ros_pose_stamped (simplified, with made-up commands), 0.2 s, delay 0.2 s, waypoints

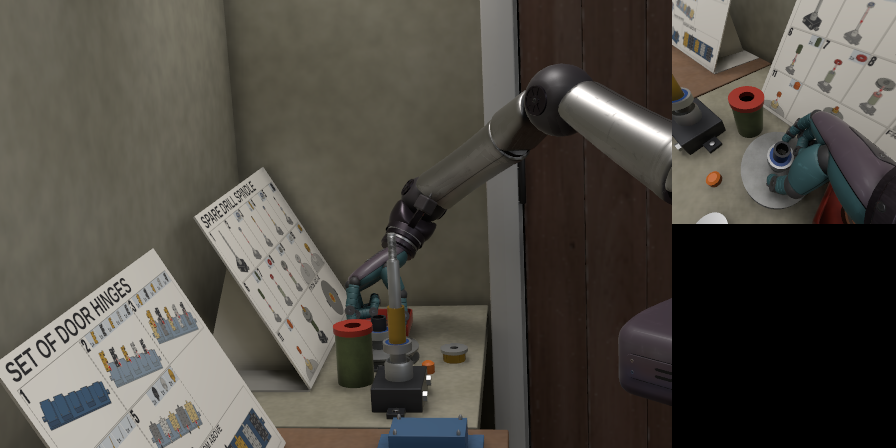R 648 91 47, -42 21 -88, 46 89 0, 34, tips 15 13 124, 15 81 126, 6 44 74, -10 41 66, -21 39 59. Base. Camera -562 1080 559, 78 -59 -21, -61 -79 -7
pose: {position: {x: 0.6483, y: 0.0911, z: 0.0474}, orientation: {x: -0.227, y: -0.943, z: -0.057, w: 0.235}}
gripper: {position: 0.0338}
thumb: {thumb_x: 0.0149, thumb_y: 0.0134, thumb_z: 0.1244}
index: {index_x: 0.0150, index_y: 0.0805, index_z: 0.1256}
middle: {middle_x: 0.0060, middle_y: 0.0438, middle_z: 0.0738}
ring: {ring_x: -0.0098, ring_y: 0.0405, ring_z: 0.0656}
little: {little_x: -0.0211, little_y: 0.0391, little_z: 0.0595}
base: {forward: 0.0000, left: 0.0000, turn_left: 0.000}

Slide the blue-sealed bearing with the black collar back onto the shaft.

pose: {position: {x: 0.6484, y: 0.0911, z: 0.0476}, orientation: {x: -0.230, y: -0.942, z: -0.057, w: 0.237}}
gripper: {position: 0.0130}
thumb: {thumb_x: 0.0159, thumb_y: 0.0309, thumb_z: 0.1225}
index: {index_x: 0.0160, index_y: 0.0626, index_z: 0.1237}
middle: {middle_x: 0.0066, middle_y: 0.0440, middle_z: 0.0733}
ring: {ring_x: -0.0099, ring_y: 0.0407, ring_z: 0.0652}
little: {little_x: -0.0211, little_y: 0.0391, little_z: 0.0585}
base: {forward: 0.0001, left: -0.0005, turn_left: 0.000}
